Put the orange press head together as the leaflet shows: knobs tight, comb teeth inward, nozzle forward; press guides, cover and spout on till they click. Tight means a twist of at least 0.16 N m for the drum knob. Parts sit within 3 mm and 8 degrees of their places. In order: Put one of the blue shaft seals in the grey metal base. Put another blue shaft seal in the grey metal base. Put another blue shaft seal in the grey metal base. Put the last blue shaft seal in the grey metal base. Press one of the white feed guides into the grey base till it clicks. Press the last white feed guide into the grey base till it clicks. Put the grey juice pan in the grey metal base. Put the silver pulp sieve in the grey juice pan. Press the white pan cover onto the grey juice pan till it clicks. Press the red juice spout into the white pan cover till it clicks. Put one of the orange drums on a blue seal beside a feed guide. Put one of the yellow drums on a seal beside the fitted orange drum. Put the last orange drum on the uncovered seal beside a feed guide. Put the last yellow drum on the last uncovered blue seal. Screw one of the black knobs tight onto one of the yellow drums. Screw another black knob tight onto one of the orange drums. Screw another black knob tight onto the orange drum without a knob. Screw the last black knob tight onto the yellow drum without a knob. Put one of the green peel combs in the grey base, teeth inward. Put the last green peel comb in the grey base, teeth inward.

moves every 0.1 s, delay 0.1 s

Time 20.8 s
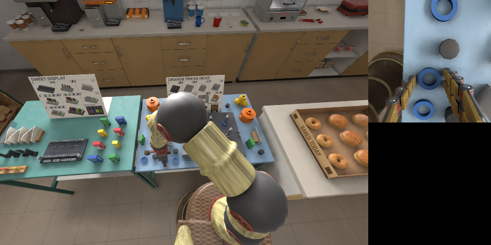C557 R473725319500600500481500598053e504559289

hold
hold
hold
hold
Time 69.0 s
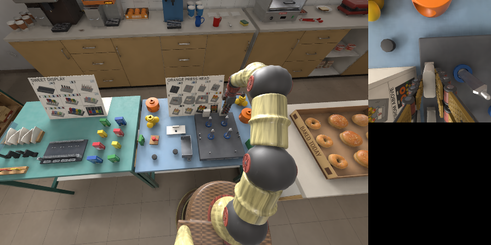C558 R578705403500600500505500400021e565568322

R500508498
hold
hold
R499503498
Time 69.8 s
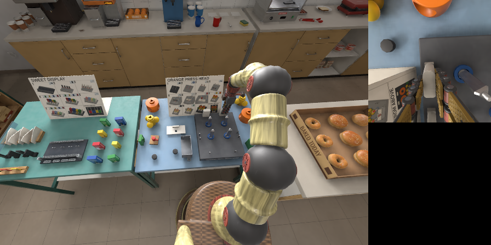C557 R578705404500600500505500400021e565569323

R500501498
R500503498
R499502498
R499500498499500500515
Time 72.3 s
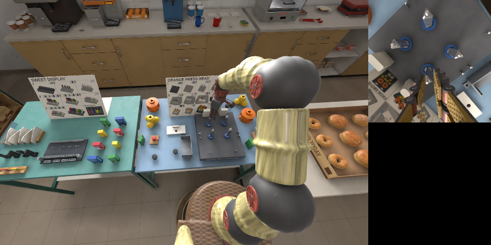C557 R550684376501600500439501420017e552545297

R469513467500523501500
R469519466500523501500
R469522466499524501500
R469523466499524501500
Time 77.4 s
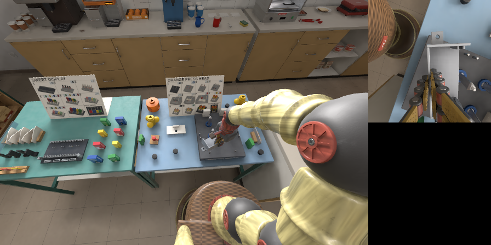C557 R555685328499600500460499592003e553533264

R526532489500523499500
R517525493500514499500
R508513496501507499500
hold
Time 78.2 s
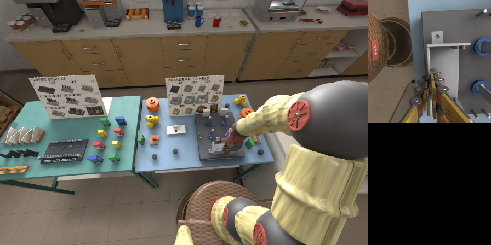C557 R567700323500600501495499600003e558539274

R501500500
hold
hold
R500498499
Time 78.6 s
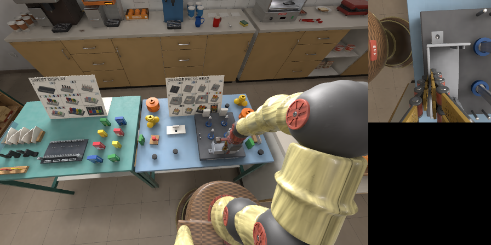C557 R567701324500600501495499600003e558539274

hold
R501501499
R501505499500499499500
R501508499501499499500
R501507499
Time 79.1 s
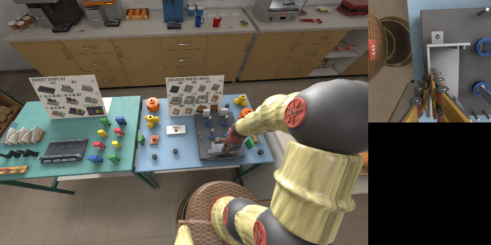C557 R567702324501600501494500600003e558540276

R501507498
R501509499
R501510499
R500508499
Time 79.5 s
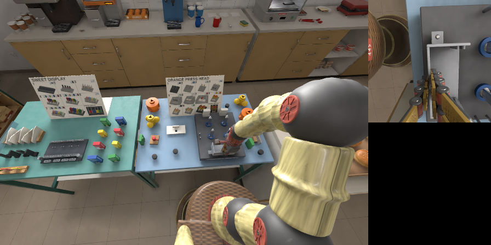C557 R567707324501600501494499600003e558542279

R500505499
hold
hold
R501499499500500500514
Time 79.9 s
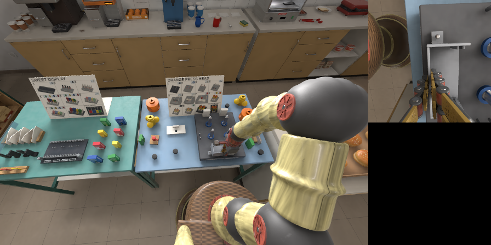C557 R567709324501600501494499600003e559543281

R500498499500500500512
hold
hold
hold
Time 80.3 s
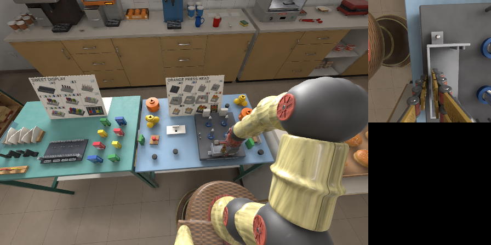C557 R567709323501600501494499600013e559543281

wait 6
R501498498
hold
hold
hold
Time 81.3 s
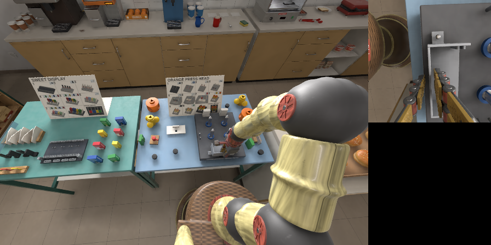C557 R567708323501600501494499600018e559543281

R500487500500500500506
R502475501500499500500
R513469505500492500500
R524471511499484500500
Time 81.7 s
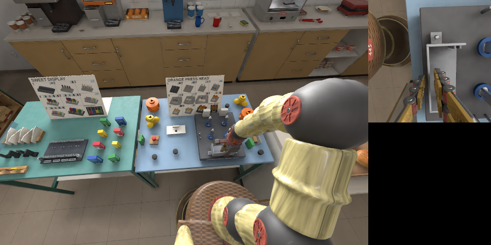C557 R567703324501600501494499600018e558540276

R533482518499479500500
R538493521499476500500
R540499521499474499500
R540499521500473499500
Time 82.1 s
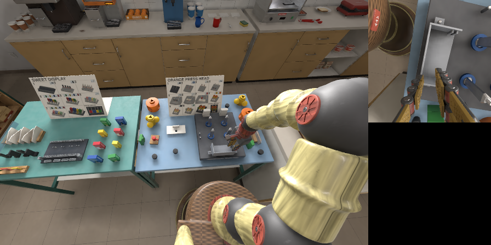C557 R579696331500600501466499594024e562539276

R539500519500473499500
R539501519500474499500
R539503520500474499500
R539505521500474499500
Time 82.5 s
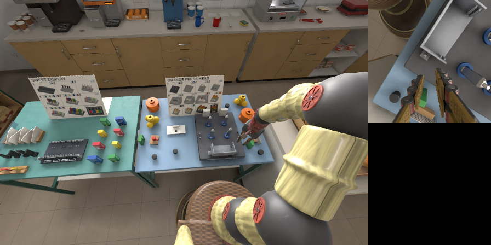C557 R596696339499600500433499574024e570542283

R538507521501474499500
R538507520501474498500
R538506520500474498500
R537506521500474499500
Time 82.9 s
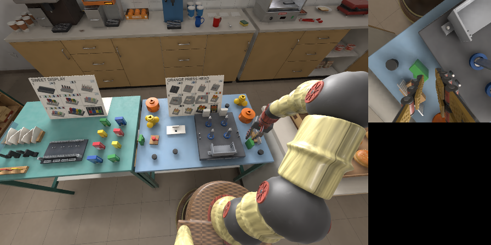C557 R612700348499600500410499543024e580548290

R537510520500475499500
R536514519501476499500
R529514516501480499500
R520513511501486498500
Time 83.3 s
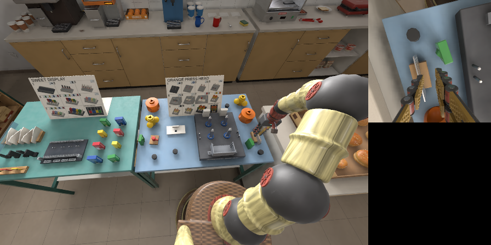C557 R628705357499600499400499507024e590557298

R509507505501492498500
hold
hold
hold
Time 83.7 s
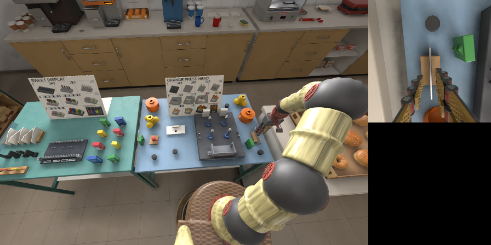C557 R633709360500600500400500493024e593561301

R499499499
hold
R498499499
hold
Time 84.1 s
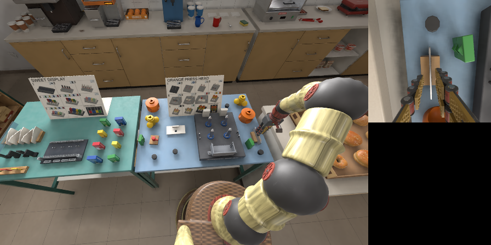C557 R633709360500600500400500493024e593561301

hold
hold
hold
R499506500500501500500
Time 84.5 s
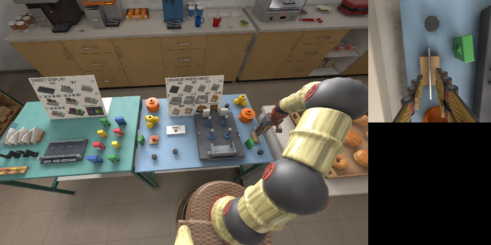C557 R633709360500600500400500493024e593561301

R498513501
R498519500
R499519500
R499516499
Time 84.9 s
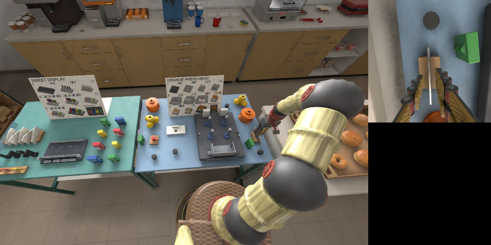C557 R633715360500600500400500494024e594564304

R499510499
R499504499500500500500
R499500499
hold
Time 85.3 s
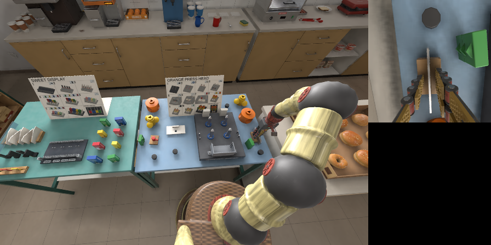C557 R633720360500600500400500494024e596568306

R499498499500500500476
R499498499
hold
hold
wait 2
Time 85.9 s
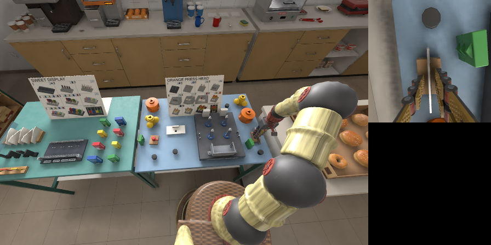C557 R633720360500600500400500494020e596568306

hold
hold
hold
hold
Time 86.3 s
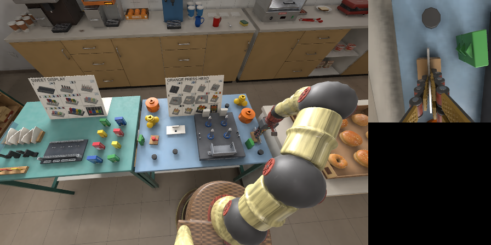C557 R633720360500600500400500494003e596568306

hold
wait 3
R499497499
hold
hold
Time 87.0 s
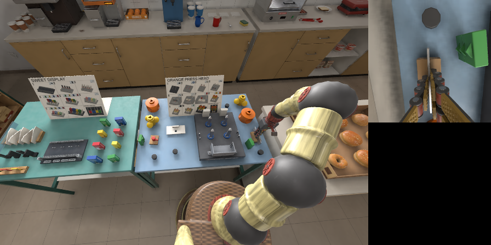C557 R633720360500600500400500494002e596568306

hold
R499489499
R498478499
R494466497500497500500
R486461494500492500500
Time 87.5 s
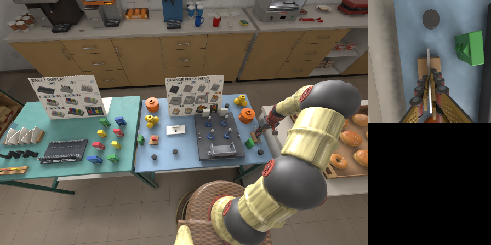C557 R633716360500600500400500494002e594565304

R474460491500484500500
R464463487500477500500
R459466484499473500500
R458467484499472500500
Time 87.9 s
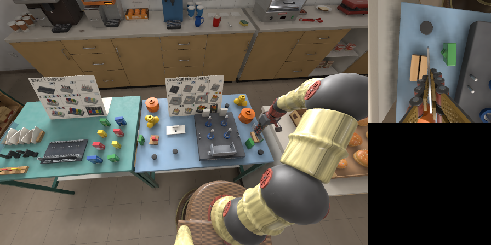C557 R623700357501600501404501473003e585553296

R457467485499472501500
R457467485499472501500
R458468484499472501500
R458472484499472501500
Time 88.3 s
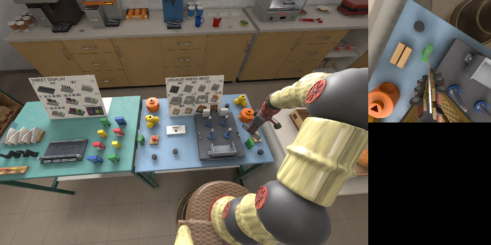C557 R606686351501600500423501437003e573542284

R458485484499472501500
R458499484499472501500
R458511485499472501500
R458517485500472501500
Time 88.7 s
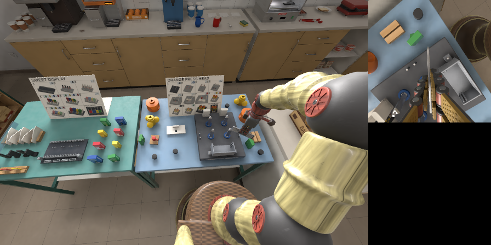C557 R589680345501600500454500411002e563536275

R458520484500473501500
R460520484500474501500
R469519488500479501500
R480518492500486501500
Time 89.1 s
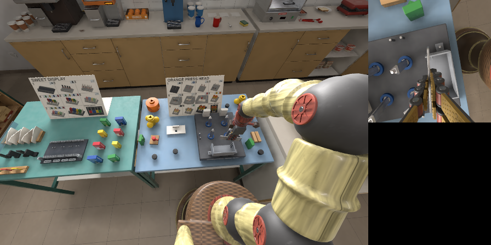C557 R571688339501600500492500400002e558537274

R491511495500493501500
hold
R501499499
hold
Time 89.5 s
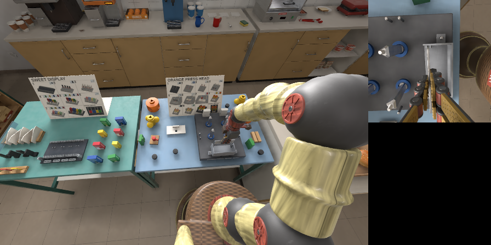C557 R566693337500600500506500400002e557538276

hold
hold
R501499499
R502499499
hold
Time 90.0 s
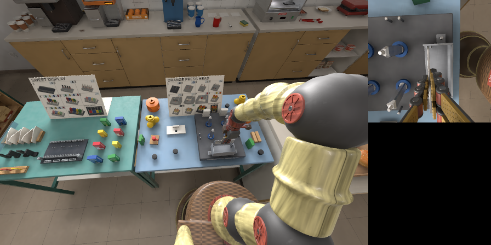C557 R566693337500600500505500400002e557538277

R501499499
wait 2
R500500499500499503500
R499503498500499505500
R500505498500499504500
